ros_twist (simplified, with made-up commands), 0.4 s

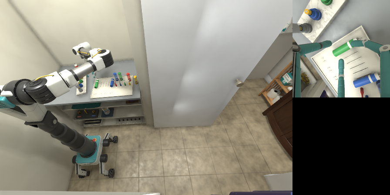R 545 -165 128, -11 22 -97, 44 -86 -25, 52, tips 0 -33 199, 28 16 199, -28 16 199. Base. Camera -407 -776 998, 59 7 -81, -2 -100 -9

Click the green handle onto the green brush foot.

twist: {linear: {x: -0.028, y: -0.037, z: -0.088}, angular: {x: -0.46, y: 0.01, z: -0.76}}
gripper: {position: 0.052}
thumb: {thumb_x: 0.000, thumb_y: 0.000, thumb_z: 0.000}
index: {index_x: 0.000, index_y: 0.000, index_z: 0.000}
middle: {middle_x: 0.000, middle_y: 0.000, middle_z: 0.000}
cmd_vel: {linear: {x: 0.000, y: 0.000}, angular: {z: 0.000}}
